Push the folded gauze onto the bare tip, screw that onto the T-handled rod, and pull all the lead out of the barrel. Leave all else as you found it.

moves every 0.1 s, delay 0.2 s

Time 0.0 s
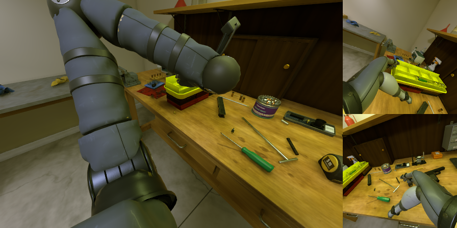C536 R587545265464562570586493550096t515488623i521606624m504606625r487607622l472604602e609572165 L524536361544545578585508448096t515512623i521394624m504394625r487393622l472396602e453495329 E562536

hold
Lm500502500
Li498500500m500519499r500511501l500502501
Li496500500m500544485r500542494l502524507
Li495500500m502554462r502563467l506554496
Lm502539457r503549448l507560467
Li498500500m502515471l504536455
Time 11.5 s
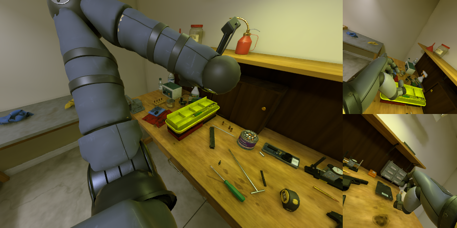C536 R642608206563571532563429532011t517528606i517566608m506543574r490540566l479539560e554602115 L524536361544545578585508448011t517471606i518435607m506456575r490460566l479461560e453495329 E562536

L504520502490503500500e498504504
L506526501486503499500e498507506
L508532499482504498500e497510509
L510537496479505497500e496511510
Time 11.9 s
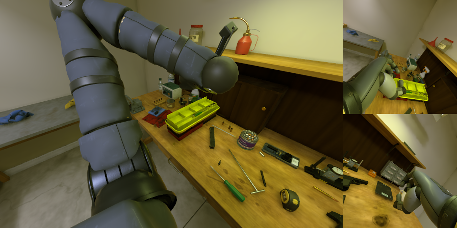C536 R642608206563571532563429532011t517528606i517566608m506543574r490540566l479539560e554602115 L526543361546553571583502444011t517471606i518435607m506456575r490460566l479461560e453497331 E562536

L512542493476506496500e495513511
L514545488474507495500e494516513
L516546483471507492500e494518514
L519544478468507490500e493520515
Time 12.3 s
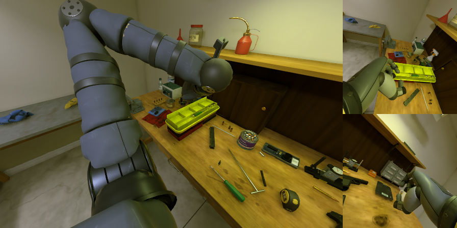C536 R642608206563571532563429532011t517528606i517566608m506543574r490540566l479539560e554602115 L530557359552568551579483441011t517471606i518435607m506456575r490460566l479461560e452501334 E562536

L522540473467506487500e493522515
L526536468466505484500e493525515
L529528466465503481500e493527515
L532519467464500478500e493528515
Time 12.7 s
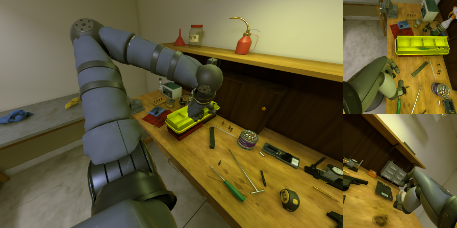C536 R642608206563571532563429532011t517528606i517566608m506543574r490540566l479539560e554602114 L540579346568573508567443453011t517471606i518435607m506456575r490460566l479461560e449511342 E562536

L533509471464497476500e493529514
L534500477464492474500e493529512
L535491484464487473500e493531511
L534483494464482474500e494530510
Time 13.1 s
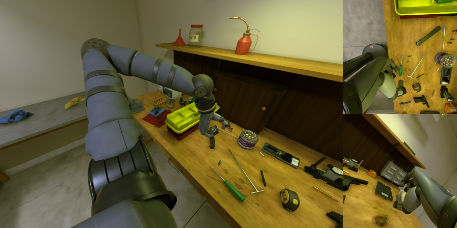C536 R642608206563571532563429532011t517528606i517566608m506543574r490540566l479539560e554602115 L554584332588543478542410494011t517471606i518435607m506456575r490460566l479461560e447523347 E562536

L530478505464477476500e494528508
L526476516462472478500e495524506
L520477527460468480500e494524505
L513480536459466484500
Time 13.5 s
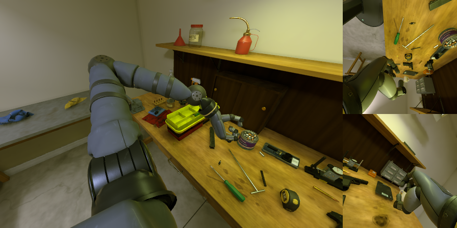C536 R642608206563571532563429532011t517528606i517566608m506543574r490540566l479539560e554602114 L567577330600504491507410543011t517471606i518435607m506456575r490460566l479461560e445531350 E562536

L506487541459465487500
L499496543459464490500e496515502
L492506541460465492500e498513501
L486515538461466495500e498512501
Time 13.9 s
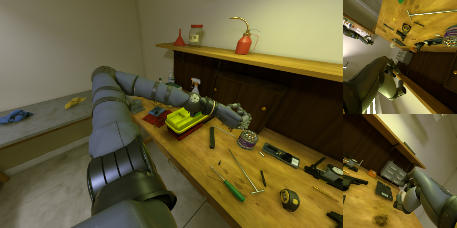C536 R642608206563571532563429532011t517528606i517566608m506543574r490540566l479539560e554602114 L573568349587492549453458578011t517471606i518435607m506456575r490460566l479461560e443540352 E562536

L481521533463467497500e498511501
L478527527466468500500e498509502
L475532520469470502500e501507501
L473534514472473503500e501508500
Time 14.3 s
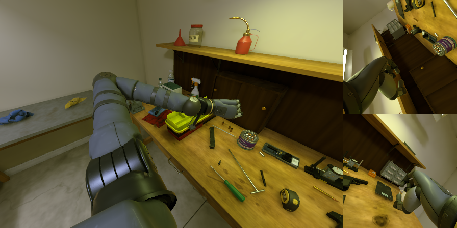C536 R642608206563571532563429532011t517528606i517566608m506543574r490540566l479539560e553602115 L565577366554526580417502555011t517471606i518435607m506456575r490460566l479461560e443545353 E562536

L473532508475475504500e499509501
L474529502477477505500
L475528498480480506500
L477525496483483506500
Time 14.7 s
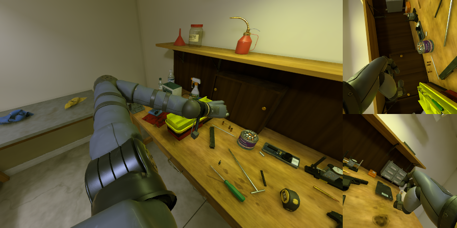C536 R642609206563571532563429532011t517528606i517566608m506543574r490540566l479539560e553603115 L553592372520560577402512516011t517471606i518435607m506456575r490460566l479461560e442548353 E562536

L480520495486485505500
L483516494489488505500
L487512495492491504500
L491508496495494503500
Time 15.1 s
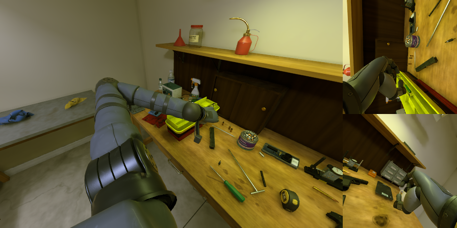C536 R642609206563571532563429532011t517528606i517566608m506543574r490540566l479539560e553603115 L543603370497578563401505490011t517471606i518435607m506456575r490460566l479461560e443549353 E562536

L495504498497497502500
Le498504500
hold
hold
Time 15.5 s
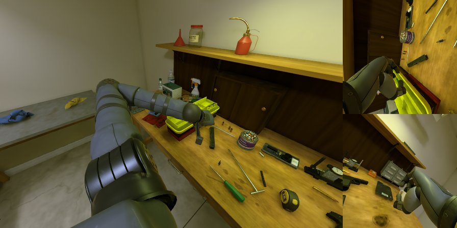C536 R642609206563571532563429532011t517528606i517566608m506543574r490540566l479539560e553603115 L539606368490582557402500483011t517471606i518435607m506456575r490460566l479461560e443550353 E562536

hold
E497500
E481503
E453508
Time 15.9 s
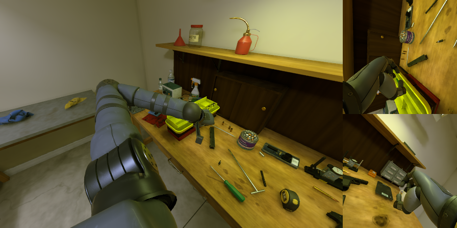C536 R642608206563571532563429532011t517528606i517566608m506543574r490540566l479539560e554602115 L539606368490582557402500482011t517471606i518435607m506456575r490460566l479461560e442550353 E562536

E418514
E387519
E366522
E358523
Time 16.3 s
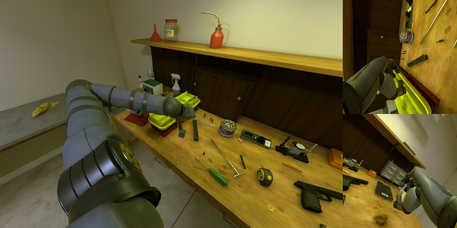C539 R642607247551571548552429549011t517528606i517566608m506543574r490540566l479539560e583601134 L498604374475582552410500456011t517471606i518435607m506456575r490460566l479461560e410549333 E546539

E364522
E383519
E414515
hold
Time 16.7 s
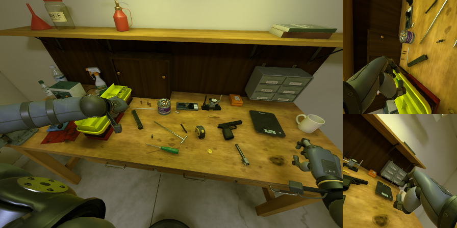C544 R608605323516571569517429569011t517528606i517566608m506543574r490540566l479539560e619599196 L418602350451582529449500414011t517471606i518435607m506456575r490460566l479461560e366547267 E513544

hold
hold
hold
hold
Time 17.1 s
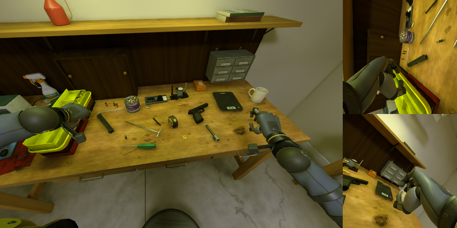C546 R590604340505571570505429571011t517528606i517566608m506543574r490540566l479539560e623599217 L398602335446582520464500407011t517471606i518435607m506456575r490460566l479461560e361546244 E503546

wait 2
L499505493500501500500
L498511486501502501500
L496519476502503502500
L493527467502505503500
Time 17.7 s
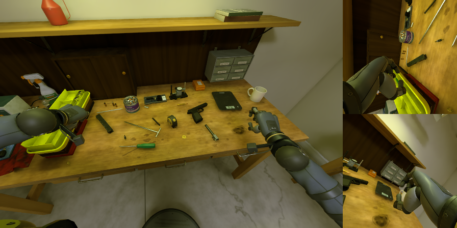C546 R590604340504571570504429571011t517528606i517566608m506543574r490540566l479539560e623598218 L397604332446581521463500407011t517471606i518435607m506456575r490460566l479461560e362541242 E503546

L490533460502506504500
L487536459502506504500
L483538461502506504500
L479540463501506504500
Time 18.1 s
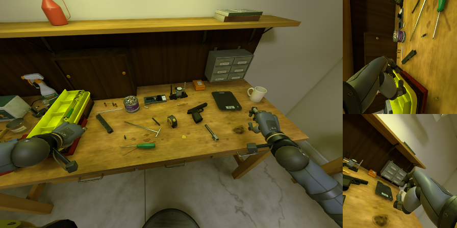C546 R590604340504571570505429571011t517528606i517566608m506543574r490540566l479539560e623598218 L393617317444578528456501410011t517471606i518435607m506456575r490460566l479461560e364530237 E503546

L476540466501506504500
L476538470501506504500
L478533477501504503500
L481527484501503502500
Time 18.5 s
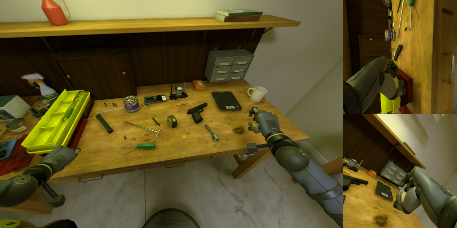C546 R590604340504571570504429571011t517528606i517566608m506543574r490540566l479539560e623598218 L384633303442574535449500414011t517471606i518435607m506456575r490460566l479461560e364531235 E503546

L486519492
L491511497
hold
L499501500
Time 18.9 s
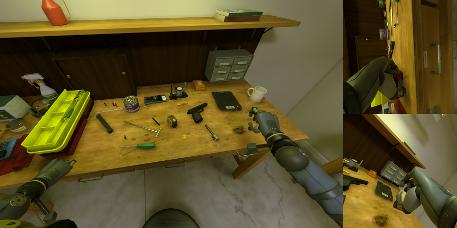C546 R590604340504571570504429571011t517528606i517566608m506543574r490540566l479539560e623598218 L378642299442572537446501416011t517471606i518435607m506456575r490460566l479461560e363535236 E503546

hold
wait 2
L499501503
L498502507500501501500
L495505513
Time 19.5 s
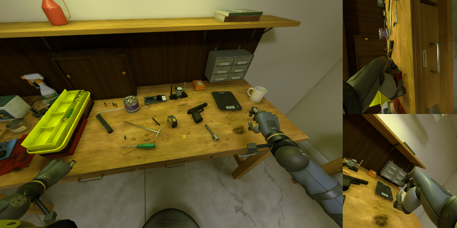C546 R590604340504571570504429571011t517528606i517566608m506543574r490540566l479539560e623598218 L377643299442572537446500416011t517471606i518435607m506456575r490460566l479461560e363536236 E503546

L492507517500501500500
L491508520500501500500
L490508521500502500500
L491509518
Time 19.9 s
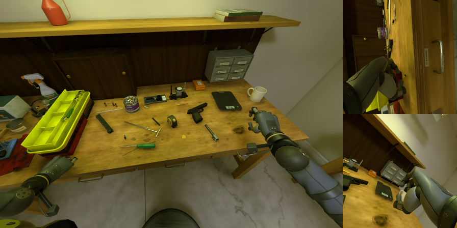C546 R590604340504571570504429571011t517528606i517566608m506543574r490540566l479539560e623598218 L374645306442572538445500416011t517471606i518435607m506456575r490460566l479461560e362540238 E503546

L491509515500501500500
L492508510
L492508506
L495507504
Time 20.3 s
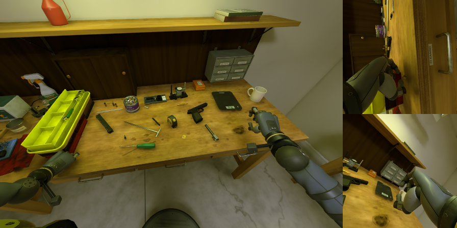C546 R590604340504571570504429571011t517528606i517566608m506543574r490540566l479539560e623598218 L370649312443572539444500417011t517471606i518435607m506456575r490460566l479461560e361544239 E503546

L497507503
L498505502
L499504500
hold
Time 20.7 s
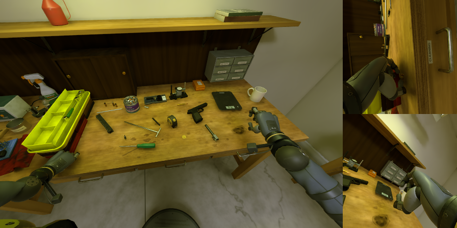C546 R590604340504571570504429571011t517528606i517566608m506543574r490540566l479539560e623598218 L368652314443572539444500417011t517471606i518435607m506456575r490460566l479461560e361547240 E503546

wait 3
L500501500
L500502500
L500502500
Li500499501
hold
L500502500t501501501
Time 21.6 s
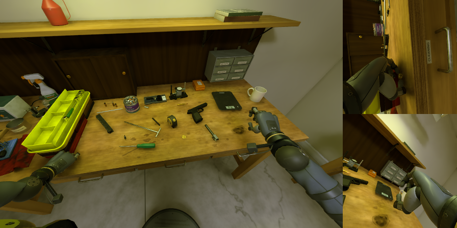C546 R590604340504571570505429571011t517528606i517566608m506543574r490540566l479539560e623599218 L368652314442572539444500417011t517472606i518435607m506456575r490460566l479461560e361547241 E503546

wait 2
Lt501495500i500504501
hold
Li501505500
L499502499i501505500
L499501499t500499500i501505500
Lt500499500i501505500
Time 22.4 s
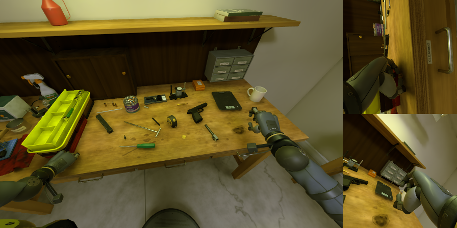C546 R590604340504571570505429571011t517528606i517566608m506543574r490540566l479539560e623599218 L368652314443572539444500417005t518467606i518438608m506456575r490460566l479461560e361547241 E503546

Lt500498500i500505500
Lt500497500i500505500
Lt500501500i500501500
Lt500499498i500502498m500500498r500500498l500500498
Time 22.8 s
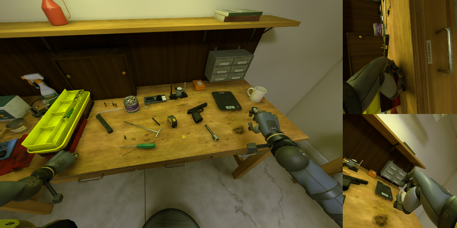C546 R590604340504571570505429571011t517528606i517566608m506543574r490540566l479539560e623598218 L368652314443572539444500417001t518466606i518443608m506456575r490460566l479461560e361547241 E503546

Lm500500497r500500497
Lt501497499i501503499m500500497l501500497
Lm500500497r500500497
Lm500500497r500500497l501500498
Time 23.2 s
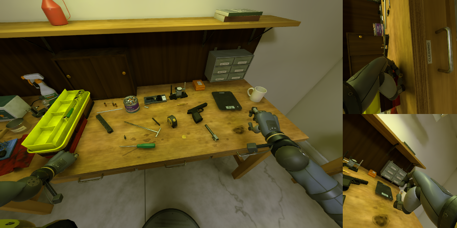C546 R590604340504571570504429571011t517528606i517566608m506543574r490540566l479539560e623598218 L368652314443572539444500417000t517465605i519443607m506456572r490460564l479461558e361547240 E503546

Lt500497499i500503499m500500497r500500497l500500498
L501500499m500500497
L502498498
L506493496r499499499l500499499
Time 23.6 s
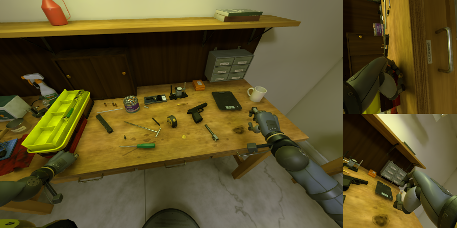C546 R590604340504571570505429571011t517528606i517566608m506543574r490540566l479539560e623598218 L368652314443572539444500417000t517465606i519444608m506456568r490460561l479461555e361547240 E503546

L513486493t500498499
L525479492r500499500
L537475494m500500501
L546473500500502500500l500500501
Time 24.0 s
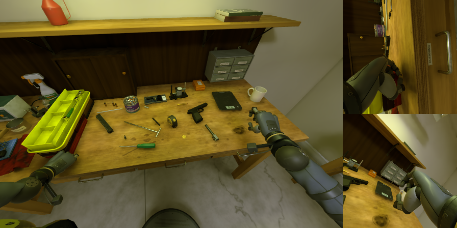C546 R590604340505571570504429571011t517528606i517566608m506543574r490540566l479539560e623598218 L373648311443572539444500417000t517465606i519444608m506456567r490459560l478460554e362543239 E503546

L552473507499506499500
R497502501499501502500 L555477513498509498500
R493505504497504504500 L556483517497512498500
R487512508494509509500 L558491519497514497500
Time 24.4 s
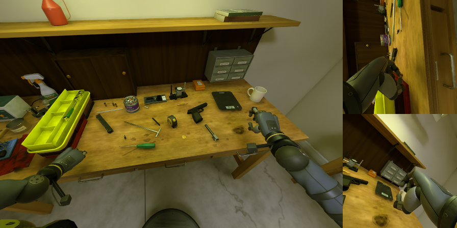C546 R590604340504571570505430571011t517528606i517566608m506543574r490540566l479539560e623599218 L393637312445573541439499421000t517465606i519444608m506456568r490459560l478460555e361542239 E503546

R479520512490515514500 L559496521498515497500
R472526516486519517500 L559499522498516498500
R467529518484522518500 L559500522499516498500
R465527519483524518500 L559501522499516498500
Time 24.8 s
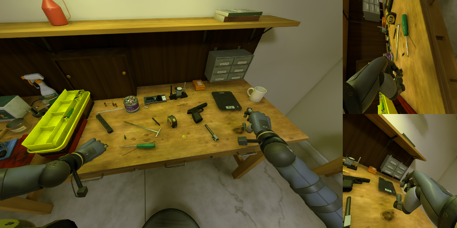C546 R583611344503579561527440575011t517528606i517566608m506543574r490540566l479539560e611613231 L418633320457576548424499435000t517465606i519444608m506456568r490459560l478460555e361557246 E503546

R465523518483526517500 L560500521500516499500
R466520518483527515500e434515559 L560499521501516499500e521543536
R467519518482527512500e437503556 L560500520501516499500t501497499e525536539
R469522517483526510500e442496548 L559500521502516500500m500500499l501500499
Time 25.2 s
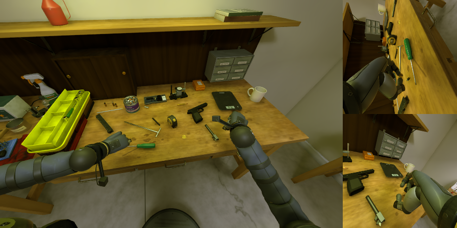C546 R568623351499591540566470569011t517528606i517566608m506543574r490540566l479539560e584626255 L444633329470577556411499454000t517465606i519444608m506456568r490459560l478460555e369578259 E503546

R472530515485523508500e450492536 L560500521502516500500r500500499
R478532511488519506500 L559502520503515500500t500497499
R485526507491513503500 L557505519503515500500
R493517503495507501500 L552514517503514500500
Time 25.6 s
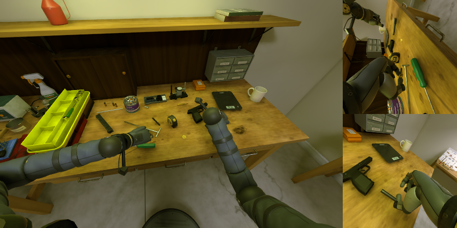C546 R556634357496598519589495544011t517528606i517566608m506543574r490540566l479539560e562623271 L470633339484576563403500475000t518465606i519444608m506456567r490459560l479460554e383590276 E503546

R498507501 L543527515503511500500
L532536510503508500500
L521537506502506500500
L512530503
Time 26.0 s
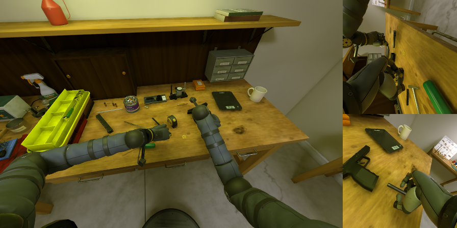C546 R552640358496599513593499536011t517528606i517566608m506543574r490540566l479539560e558622273 L489639345494573568400500492000t518465606i519444608m506456567r490459559l479460554e393597285 E503546

L504518501501501500500
L501508500
Lt500498499
Lm500500501r500500501
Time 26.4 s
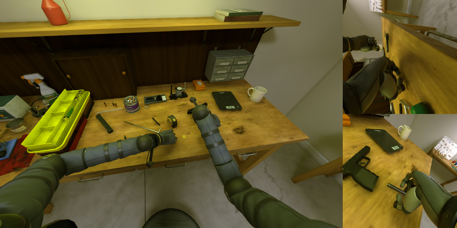C546 R553640359496599513593499536011t517528606i517566608m506543574r490540566l479539560e558622273 L496652347498572570400500497000t518465606i519444608m506456567r490459559l479460554e400603285 E503546

Ll500500501
hold
hold
Rt500497500i500503500 Lt500499500i500501500
Lt500500501i500501500l500500499
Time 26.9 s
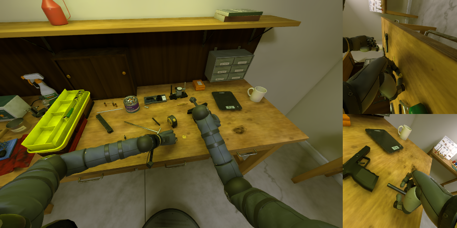C546 R553640359496599513593499536011t517528606i517566608m506543574r490540566l479539560e559622273 L496652347498572570400500497000t517465606i519444608m507456568r490459560l479460555e400603285 E503546

Lt500502500i500498500
Lt500503500i500497500
Lt500504500i499496500
L499501500t500506500i499491500m500500502r500500501l500500502
Lt500506501i498490501m500501503r500501503
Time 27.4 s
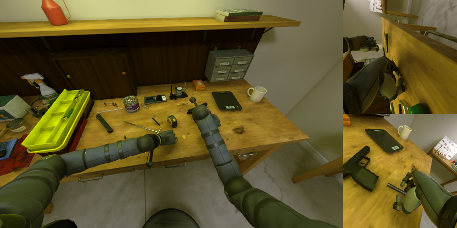C546 R553640359496599513593499536015t517526606i517569608m506543574r490540566l479539560e559622273 L496652347498572570400500497003t517468606i519443607m507456568r490459560l478460554e400603285 E503546

Li499491501m500500505r500501504l500500503
Lt501503500r500501503
Lt501501500m500499503r500500503l501501503
Lt501497499i501504499m500500501r500500501
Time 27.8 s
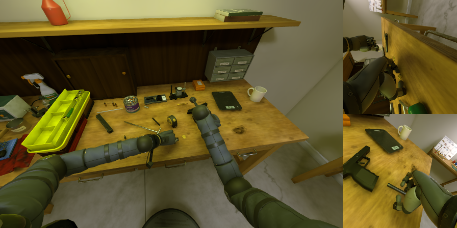C546 R553640359496599513593499536015t517526606i517569608m506543574r490540566l479539560e559622273 L496652347498572570400500497014t517474607i517433608m507457571r491460563l478460556e400603285 E503546

Lt501492498i501508498m500500498r499499498l501500499
Lt501487496i502512495m500500497r500500497
Li502510496m500500497r500500497l500500497
Lt500505502i499495503m500500502r500500502l500500502
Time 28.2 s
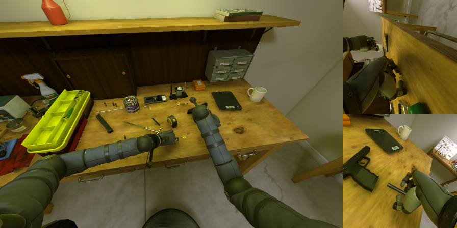C546 R553640359496599513593499536015t517526606i517569608m506543574r490540566l479539560e559622273 L496652347498572570400500497007t518469605i518437606m507456572r490459564l479460558e400603285 E503546

Lt499508503i498492504m500500502r500500502l500501503
R502502499 Lt499509503i498492504m500500502r500500502
R505505497 L500500500i499495502m500500502r500500501
R509510495500500501500 L500497500t500503501r500500501
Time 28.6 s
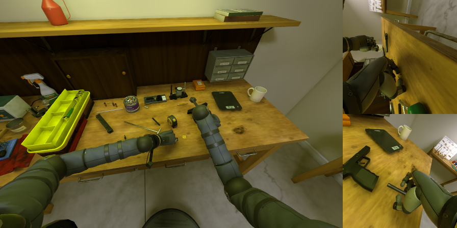C546 R553640359496599513593499536015t517526606i517569608m506543574r490540566l479539560e559623273 L496652347498572570400500497010t517471606i518435607m507457573r490460565l479461559e400603285 E503546

R514515492 L500493499t501501500
R517519489 L499484498499500499500t501499500i500500499
R517520489 L496472498498499498500t500498499i500502499
R512518492 L489463501496496495500
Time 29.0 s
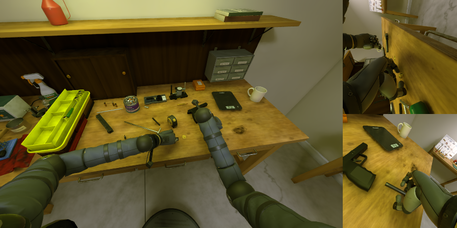C546 R557645356495599513593500536015t517526606i517569608m506543574r490540566l479539560e562625267 L496650347498572570400500497015t517474607i517432609m507457574r490460566l479461560e399601286 E503546

R507516495 L480458505492492491500
R503512498 L473462509488489487500i500501500e475474497
R501508500 L469473511484485483500e476478492
R500504500 L468486513481481481500e479486487
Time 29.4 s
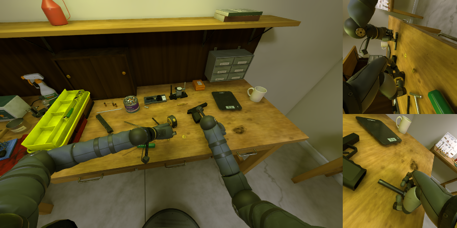C546 R561652353495599513593500536015t517526606i517569608m506543574r490540566l479539560e564627263 L490634348500578563401509489012t517472606i517434608m507457574r490460566l479461560e391592286 E503546

L468494513479478481500e484492486
L468498514478476482500e487493488
L467499514477476484500e489493491
L467500514476475486500
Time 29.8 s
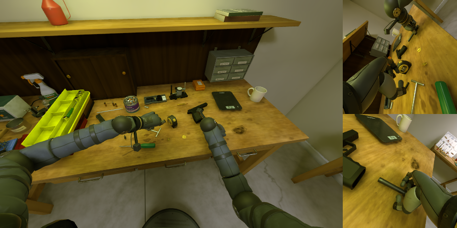C546 R562653353495599513593500536015t517526606i517569608m506543574r490540566l479539560e564627263 L478629352507590543411526461012t517472606i517434608m507457574r490460566l479461560e385588282 E503546

L467502514476475488500
L467509513477476491500
L467518513478478493500
Rm500500501 L472523511481482495500
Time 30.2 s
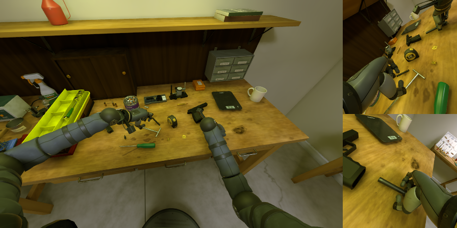C546 R562653353495599513593500536015t517526606i517569608m506544574r490540566l479539560e564627263 L463630357519598511442520421012t517472606i517434608m507457574r490460566l479461560e381585279 E503546

L480522508487488498500
L488516505493493500500
L495508502497497500500
hold
